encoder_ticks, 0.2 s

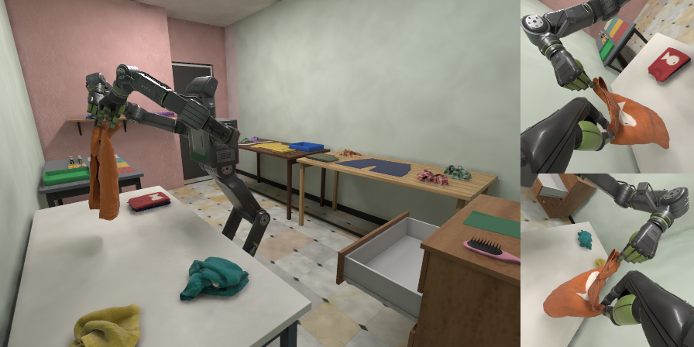R joints 109 26 -67 68 114 -86 -55, 535 -60 1291, 35 6 -94, -18 98 -1, 0, tips 10 42 124, 17 50 125, 6 45 63, -10 43 56, -22 42 51. L joints 116 38 -78 87 110 -77 -29, 502 106 1289, 34 6 -94, -18 98 0, 0, tips 15 -41 125, 16 -56 127, 6 -45 63, -10 -43 56, -22 -42 51. Torso joints 456. Base. Camera 641 1279 1370, -57 -77 -27, -80 60 -2
3283,2340,1281,2819,3340,1064,1421,0,10,42,124,17,50,125,6,45,63,-10,43,56,-22,42,51,3373,2478,1163,3044,3301,1175,1712,0,15,-41,125,16,-56,127,6,-45,63,-10,-43,56,-22,-42,51,456,0,0,2048

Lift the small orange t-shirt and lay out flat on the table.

3282,2345,1282,2822,3341,1064,1421,0,20,81,102,25,11,100,6,45,63,-10,44,55,-21,41,51,3375,2474,1162,3044,3299,1175,1716,0,20,-82,101,26,-14,101,6,-45,62,-10,-43,56,-22,-42,51,456,6,21,2048
